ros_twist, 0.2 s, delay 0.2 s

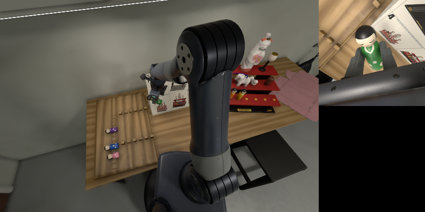R 449 233 212, 4 11 -99, 99 -14 2, 31. Base. Head 6 57. Camera 11 162 825, 54 6 -84, 10 -99 0

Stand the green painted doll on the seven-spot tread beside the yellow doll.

twist: {linear: {x: 0.078, y: -0.221, z: 0.031}, angular: {x: 0.30, y: -0.15, z: -0.34}}
gripper: {position: 0.000}
cmd_vel: {linear: {x: 0.000, y: 0.000}, angular: {z: 0.00}}
head: {pan: 0.00, tilt: 0.00}
